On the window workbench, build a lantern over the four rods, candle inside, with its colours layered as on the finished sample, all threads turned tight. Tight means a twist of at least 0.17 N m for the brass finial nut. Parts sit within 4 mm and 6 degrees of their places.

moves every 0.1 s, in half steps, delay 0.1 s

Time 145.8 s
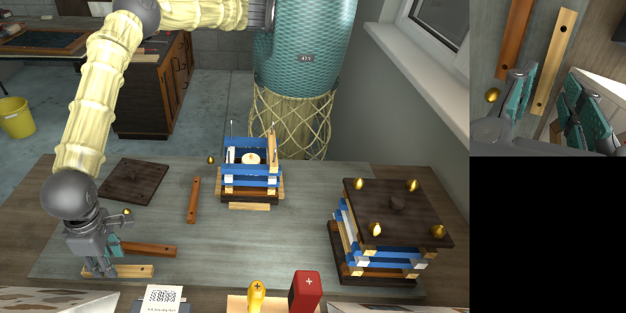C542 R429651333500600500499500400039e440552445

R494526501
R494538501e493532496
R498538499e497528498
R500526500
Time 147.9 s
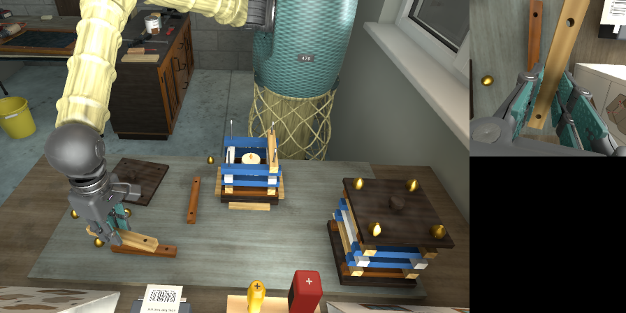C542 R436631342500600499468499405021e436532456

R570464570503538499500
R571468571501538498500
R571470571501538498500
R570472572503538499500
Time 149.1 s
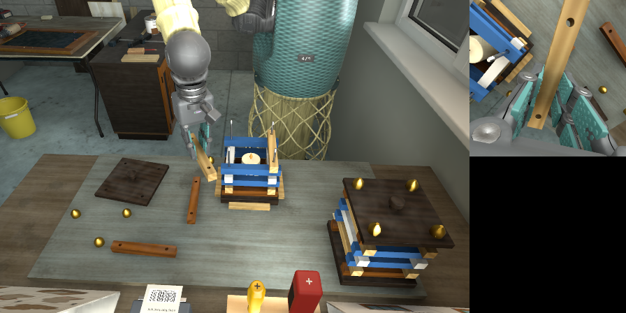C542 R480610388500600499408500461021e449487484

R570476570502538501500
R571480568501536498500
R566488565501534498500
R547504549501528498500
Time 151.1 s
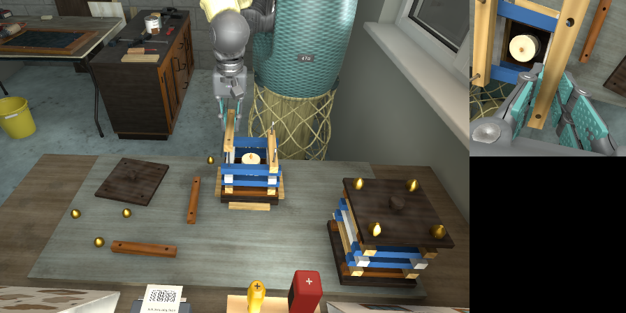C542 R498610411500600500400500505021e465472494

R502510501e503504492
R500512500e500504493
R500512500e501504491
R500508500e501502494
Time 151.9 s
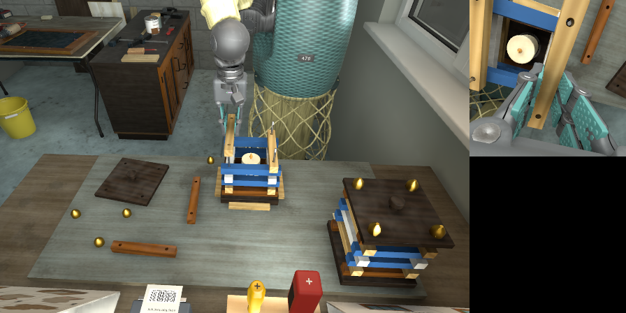C542 R499613411500600500400500505021e466473491

R500518500
R500536500
R501548498
R502548501
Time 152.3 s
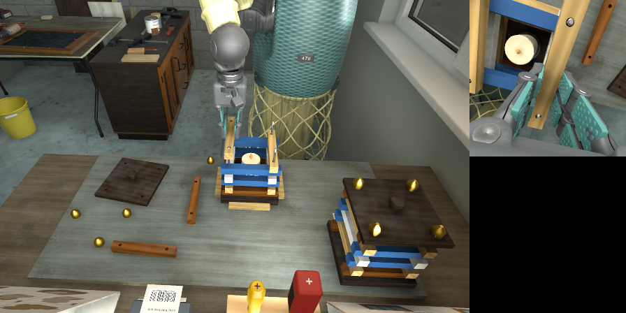C542 R499617411500600500400500505021e466474489

R502538501
R502526501500500500510
R500512500500500500508
hold
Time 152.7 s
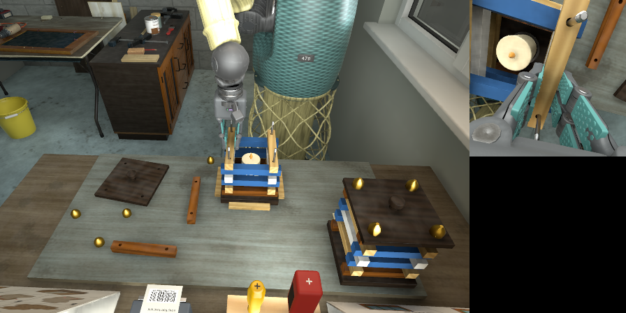C542 R499626411500600500400500505021e469477482

hold
hold
hold
hold
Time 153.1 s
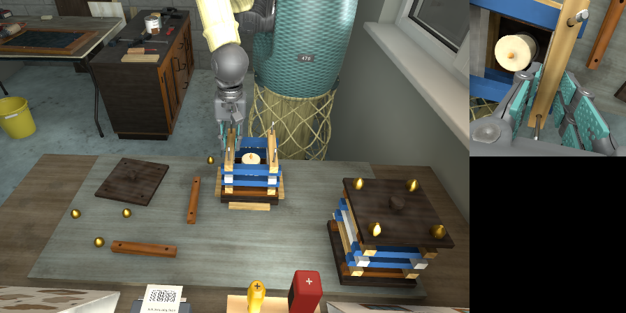C542 R499626411500600500400500505030e469477482

hold
hold
hold
R500500500
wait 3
R500472500500500500509
R495448497
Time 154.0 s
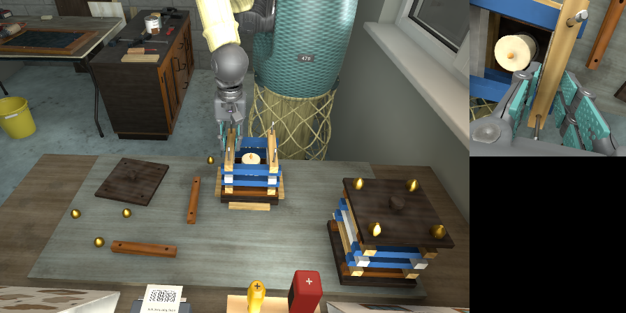C542 R499626411500600500400500505030e469477482

R476442485
R455456470500498500500e456508525
R436494455
R428534450500498500500
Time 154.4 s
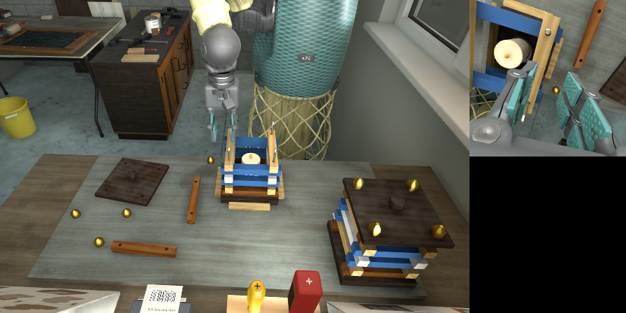C542 R492615406501600500400501504039e463475489

R431558452500496500500
R439566457
R449578465499498502500
R457586471499498502500e480556445
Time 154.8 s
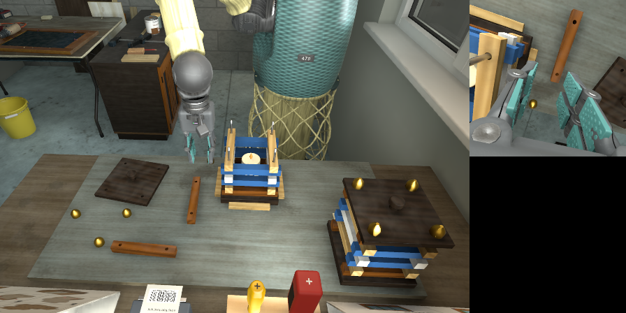C542 R477628396501600500400501502039e455485481

R473588479
R486584489499498502500
R495570497
R502550501
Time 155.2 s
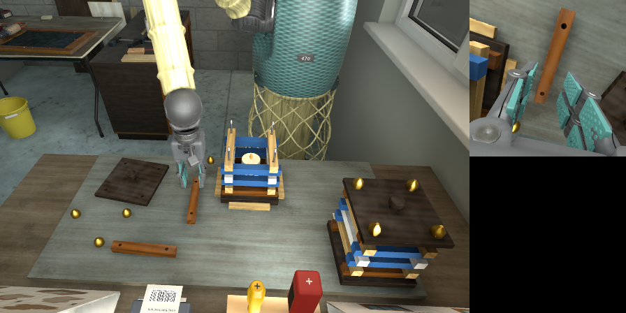C542 R472646392500600501400500501039e452497469

R503526502
hold
hold
hold
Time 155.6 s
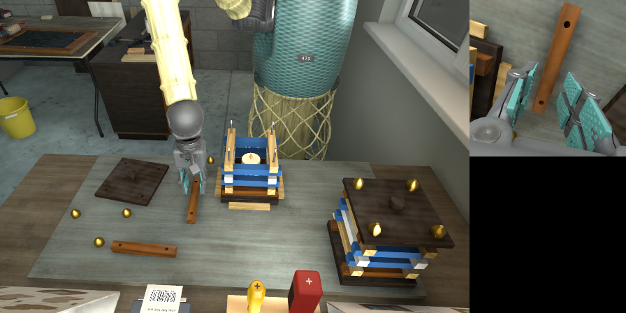C542 R472651393500600500400500501039e454500465

hold
R498518499
R496536500e492524483
R498540499e493526481
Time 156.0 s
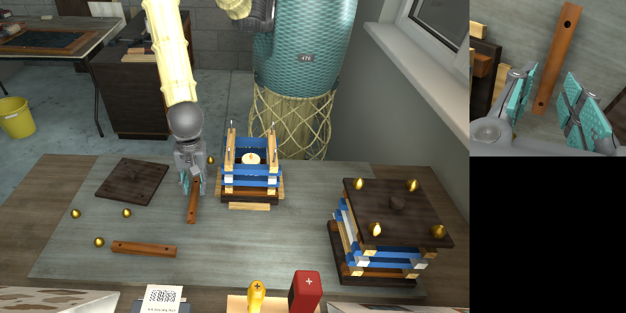C542 R472653393500600500400500501039e454500464

R498532499e498520485
R500516500e502510489
R502504501e502502497
Re502498501
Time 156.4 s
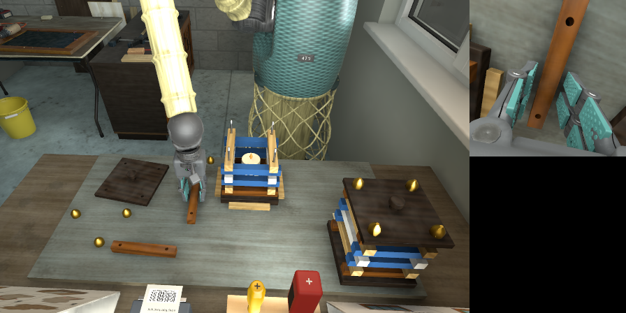C542 R471660392500600500400500501039e453505461

R502500501500500500462
hold
hold
R500498500
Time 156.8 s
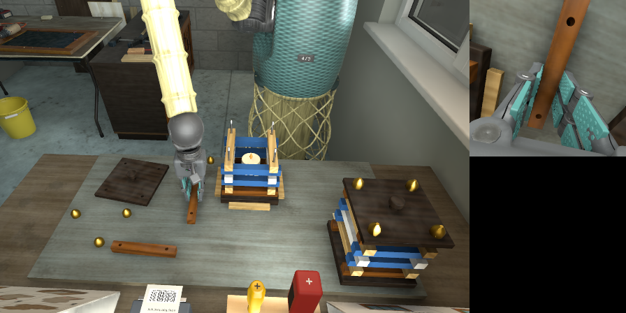C542 R472660392500600500400500501022e453505461

hold
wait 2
R503468499
R502438501500498500500
R502418501500484500500
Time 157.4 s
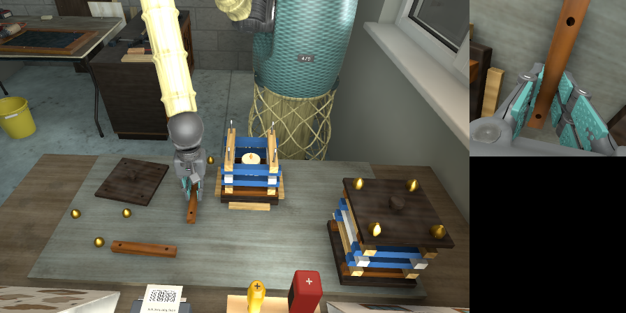C542 R472657392500600500400500501021e453504462

R502418501500470500500
R500418500500464500500
R500420500501462498500e462482554
R502418501501462498500e463486552
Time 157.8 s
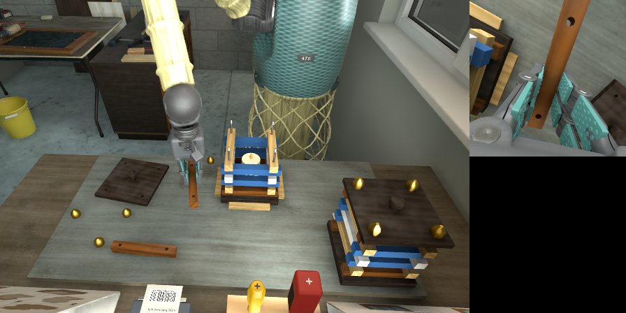C542 R472642392500600499401500486021e449496473

R502420501502462501500e469488549
R507420504502462501500
R514420509500462500500
R520424517500462500500
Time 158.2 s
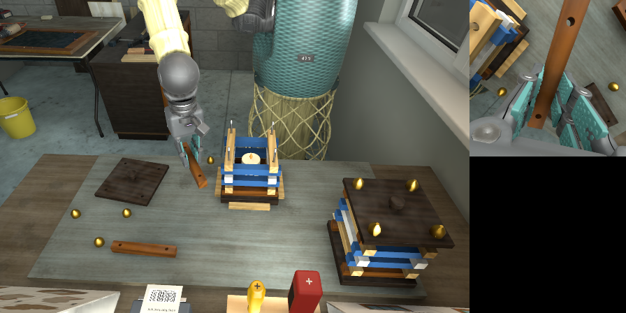C542 R472622393500600500411500455021e442493484

R529430525500462500500
R539440532500462500500e486488541
R549452538502462501500e488490535
R555466544503464499500e492490528
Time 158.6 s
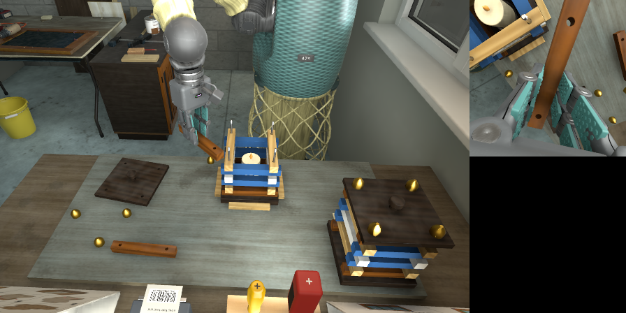C542 R478607398500600499428500431021e438489494

R559478549501464498500e494490525
R561488553501462498500e494494520
R563496554500462500500e496496514
R563502554501462498500
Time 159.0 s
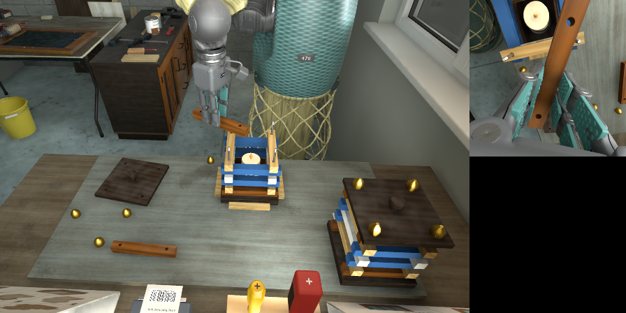C542 R490602409500600500450500414021e437487500

R562504551501462498500
R562508551501462498500
R561514550501464498500
R545524538501468498500
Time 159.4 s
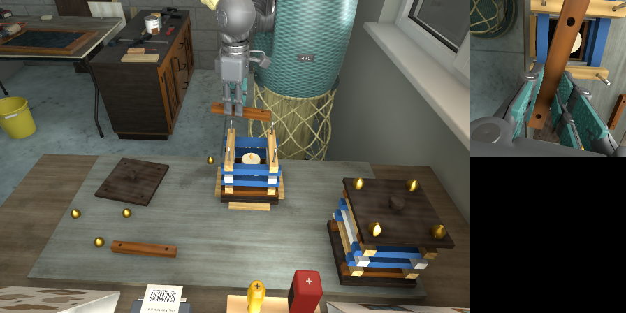C542 R503603420500600500476500403021e438486501

R527532521500474500500
R512524510500486500500
hold
hold
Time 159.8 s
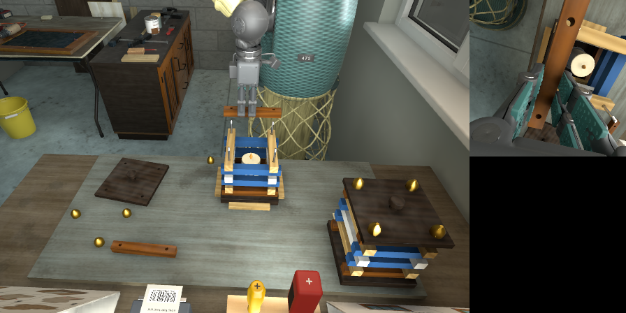C542 R510608426500600500495500400021e439486498

hold
R499500497
R500500493e493508496
R501500491e495510492
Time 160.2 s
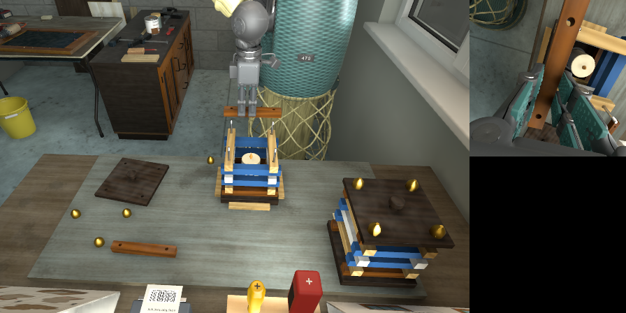C542 R510608426500600500495500400021e439486498

R499502490e500504493
R500504488
R500502488
R500502488
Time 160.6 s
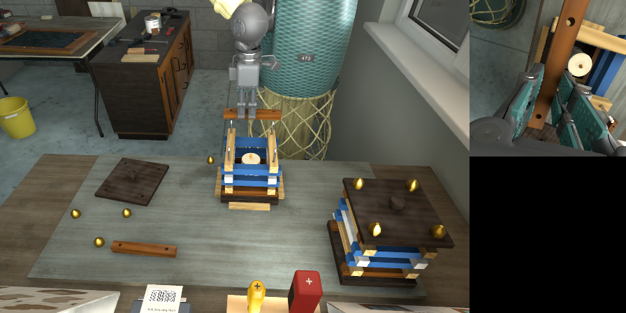C542 R510608424500600500495500400021e438488496

R501502491
R500506496
R501508498
R500510500
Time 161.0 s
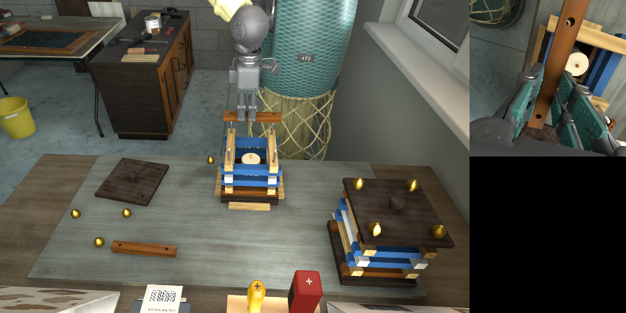C542 R510609422500600500495500400021e439488494

R501510503
R502512501
R502512501
R501510498
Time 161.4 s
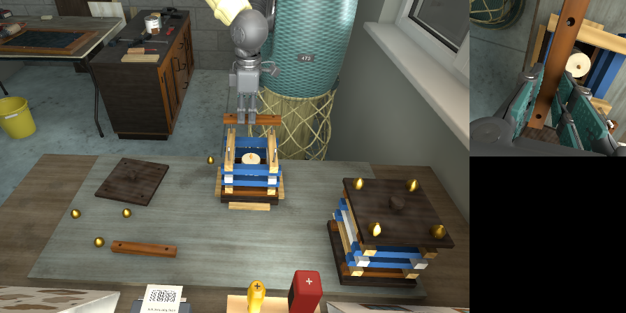C542 R510612422500600500495500400021e439489493

R500506500
R500498500
hold
hold
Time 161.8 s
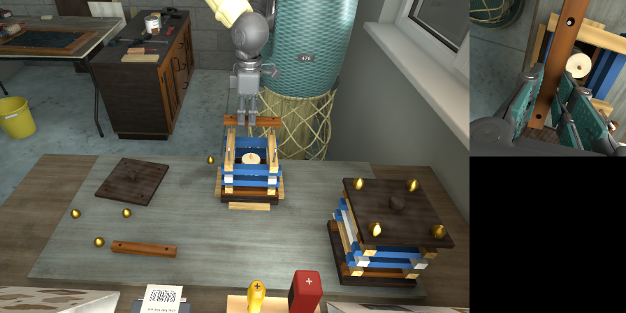C542 R510613422499600500495500400021e440488493

hold
hold
hold
hold
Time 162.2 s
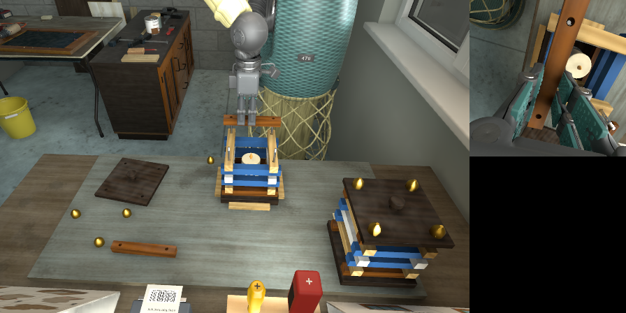C542 R510613422500600500495500400021e440489493

hold
R501498498
hold
R503500499
R503504499
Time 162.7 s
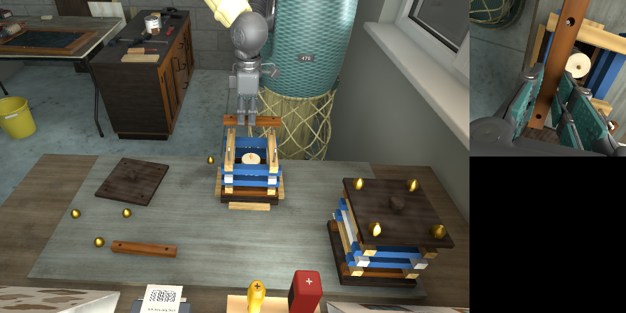C542 R510613422500600500495500400021e440489493

R502506501
R500504500
hold
hold
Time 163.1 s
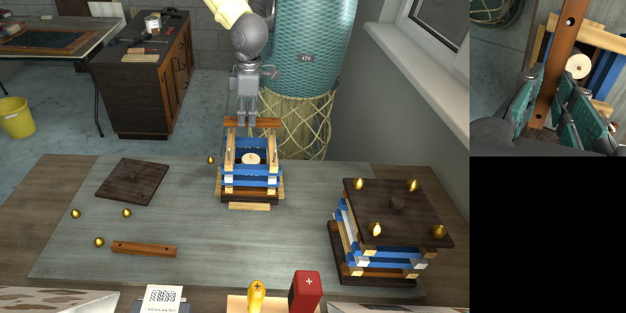C542 R510614421500600500495500400021e440489492

hold
R502518501
R502534501
R500536500
R500528500500498500510
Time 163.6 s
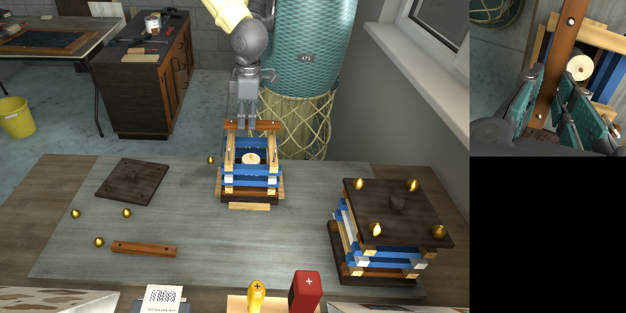C542 R510616422500600500495500400021e441489490

R502514501498498499508
hold
hold
R500500500
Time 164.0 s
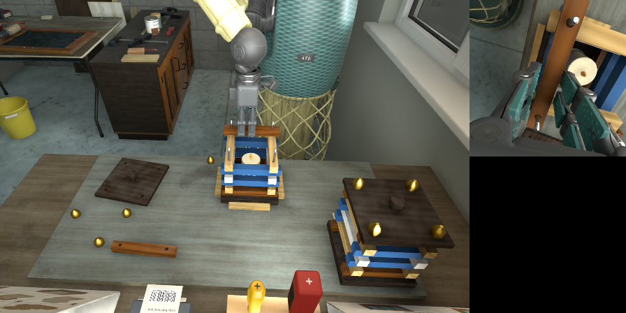C542 R510621422501600500496500400030e441490488

hold
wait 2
R500468500500502500509e494494517
R498438496e487488536
R486420484e482490543
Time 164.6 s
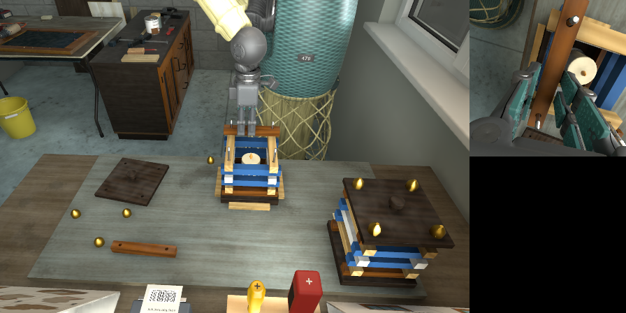C542 R510619421500600500495500400036e441490489

R468422468e479498537
R448452444e477512514
R433488427e479526489
R426518423502502501500e480536471
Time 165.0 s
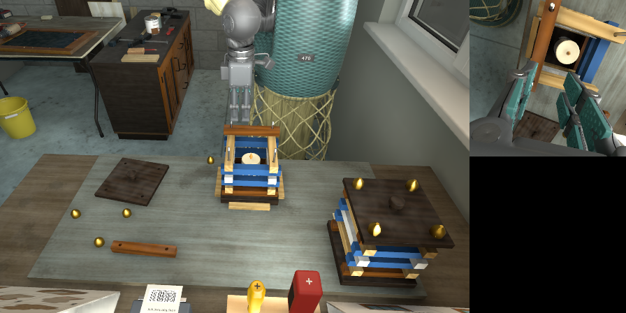C542 R503604415501600499495499400039e436489496

R426532423e484538466
R429538425e487540461
R429540425e488540459
R429542425499502502500e491540459
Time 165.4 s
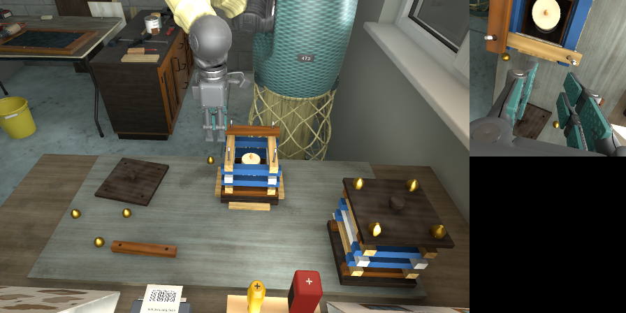C542 R488609398501600501494501400039e432498489

R429544425e492542460
R429544425e493546458
R429542425
R427542424496502502500
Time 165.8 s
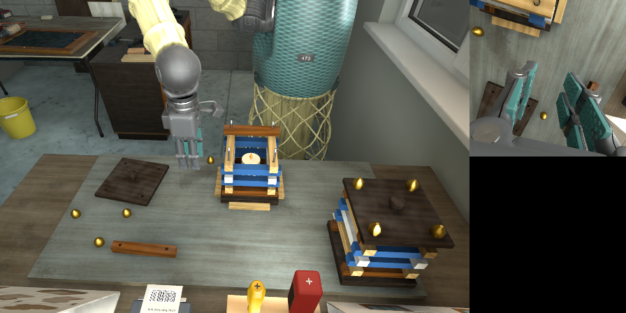C542 R472618381501600501493501400039e430508480

R429542425
R428544427
R431548426e502560452
R434554428499502502500e503566450
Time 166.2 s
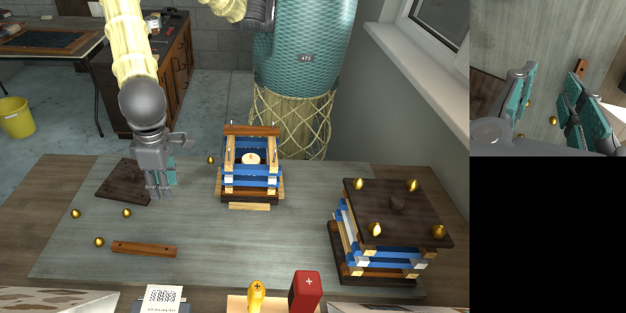C542 R457627365501600500492500400039e431518470

R438560433
R448570444
R463576458
R479570477
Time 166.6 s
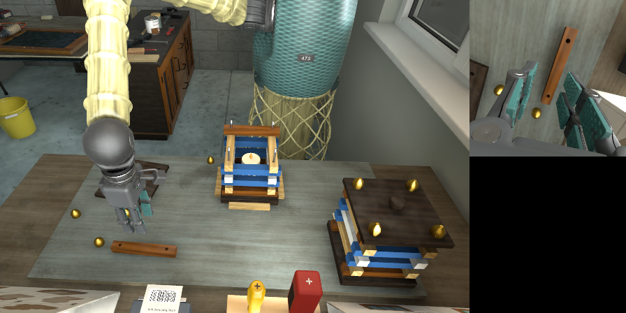C542 R443639351501600501491501400039e432532459

R494556491
R503532499
R504510500
hold
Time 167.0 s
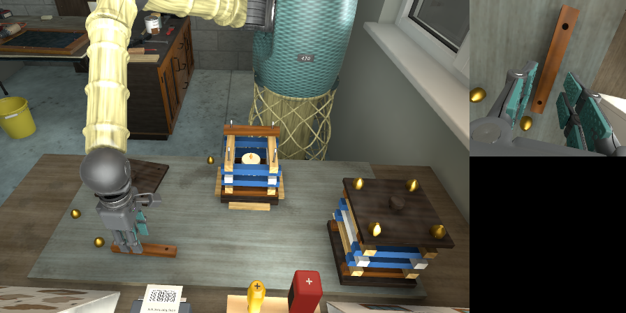C542 R440651348500600500491500400039e434539455

hold
R497518501500502500500
R494534501
R497540501
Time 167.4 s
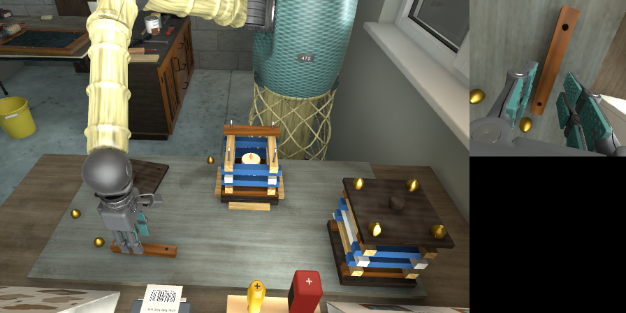C542 R440653348500600500491500400039e434540454

R500530500
R502516501
hold
hold
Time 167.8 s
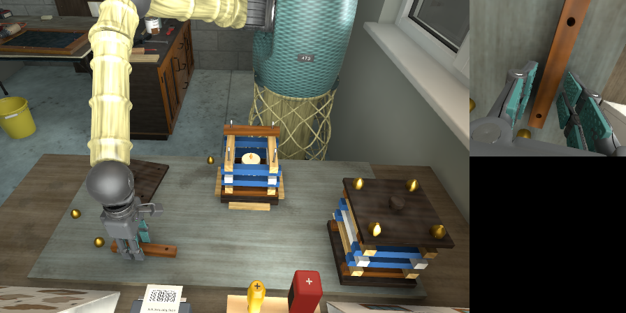C542 R440659348500600500490500400039e434544453

R502498501500500500462
hold
hold
hold
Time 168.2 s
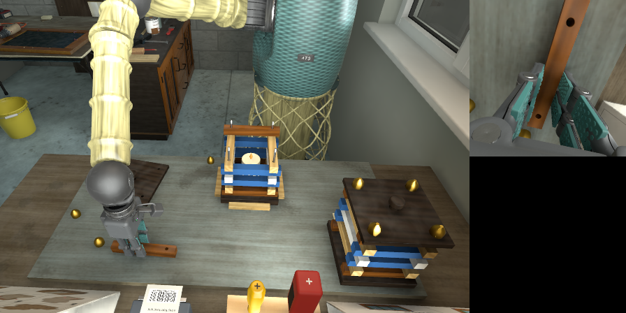C542 R440659348500600500490500400021e434544453

hold
hold
R500470500e494490510
R503440502e491474518
R517416511
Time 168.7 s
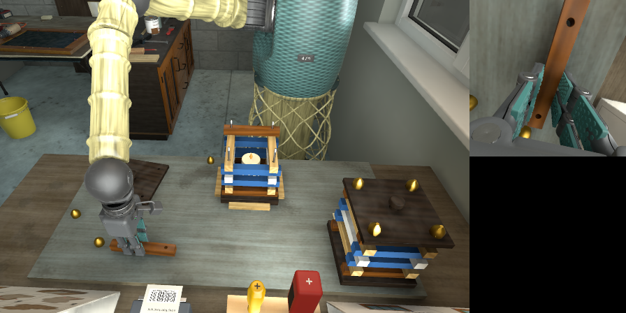C542 R439655348500600500490500400021e433543453

R530410519
R546412531500498500500
R558420539
R567430547e500440538
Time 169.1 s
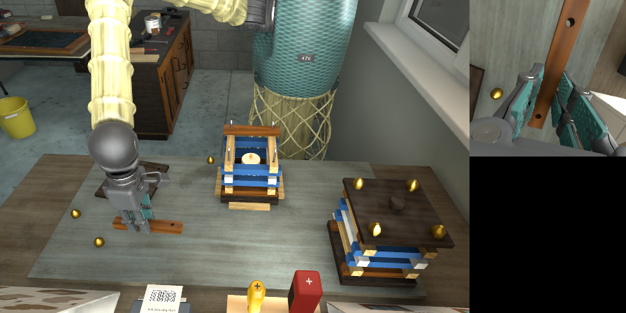C542 R447637353500600499491499400021e433530460

R572438550e501446536
R576444552503498499500e505448534
R579448554e509448531
R581450555e510450530
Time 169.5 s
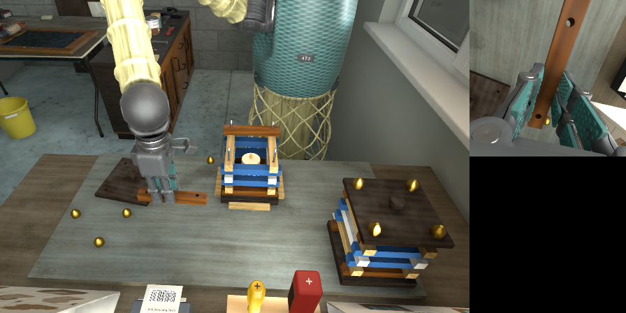C542 R462624364500600499492499400021e433517468

R580450553e512454529
R580450553501498498500
R579452554
R581450555
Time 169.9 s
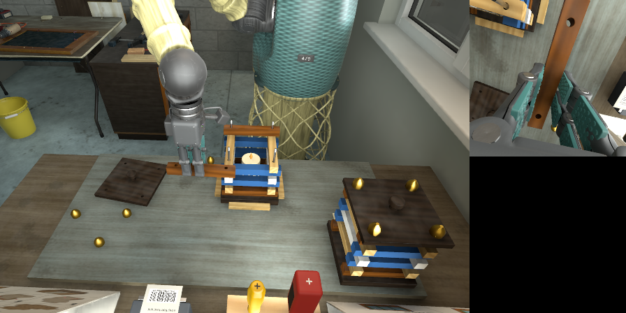C542 R479614376500600499493499400021e435507475

R581452555503498499500
R582454554e519462522
R582462554e519466519
R579480552
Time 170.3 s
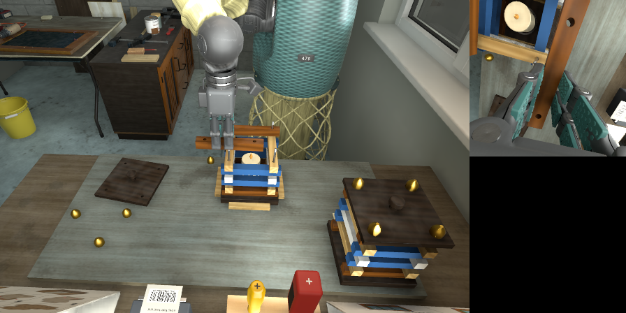C542 R496603388500600499494499400021e440497481

R570502546501498498500
R546524529
R519538512
R503530502
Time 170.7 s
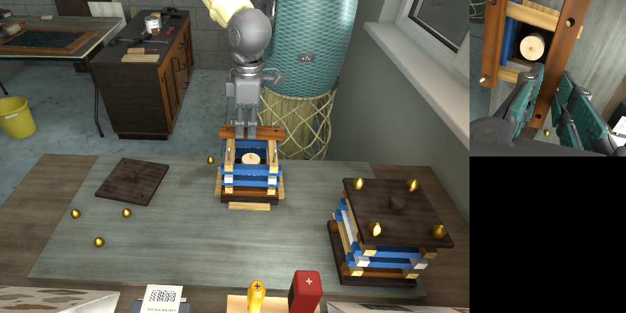C542 R508605396500600500495500400021e445491482

hold
hold
hold
hold
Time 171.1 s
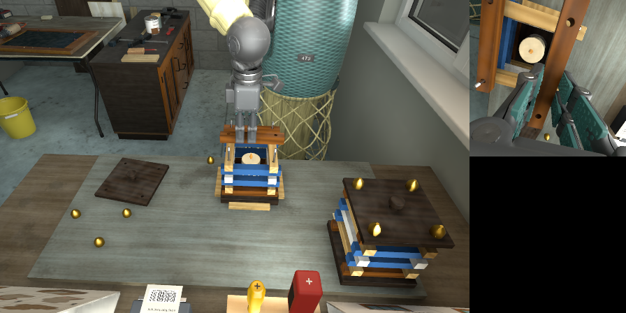C542 R508608396501600500495500400021e445493480

hold
R498500499
hold
hold
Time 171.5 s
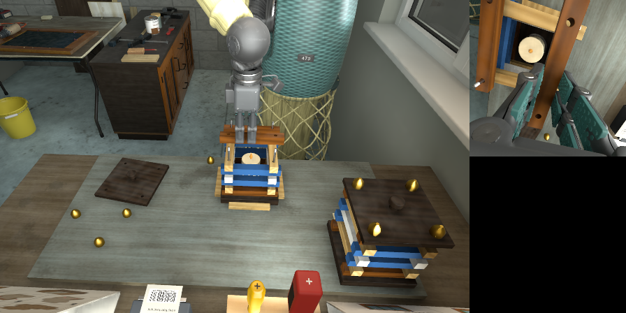C542 R508608396501600500495500400021e445493480

hold
R501500498
R501502494
R502502489
R501502487
R502502489
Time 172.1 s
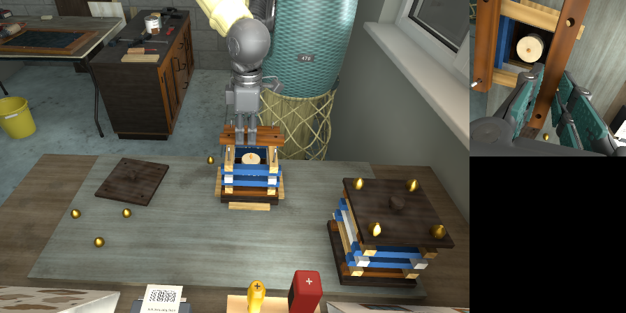C542 R508608395501600500495500400021e446493479

R502502489
R502502489
R501504491
R500506496
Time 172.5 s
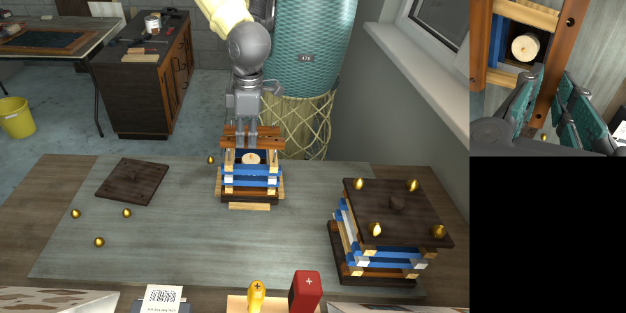C542 R508609392501600500495500400021e447494477

R500508500
R501510503e496506495
R502510501e496508495
R500512500e499506494
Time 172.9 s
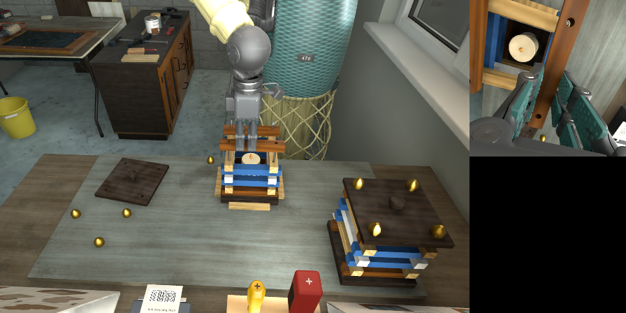C542 R508611392500600500495500400021e447495476

R500512500e500504496
R502510501e500502496
Re501502498
hold
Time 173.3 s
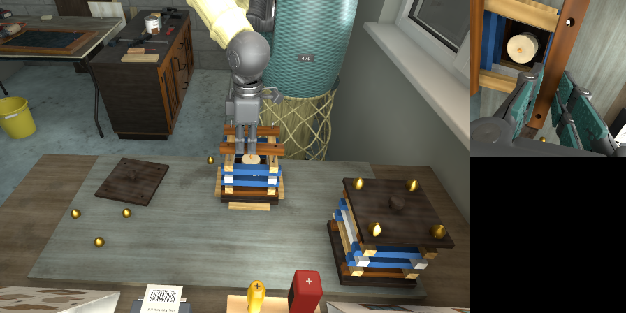C542 R508613392501600500495500400021e447496475

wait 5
R502498501
hold
hold
R502502501
R500518500
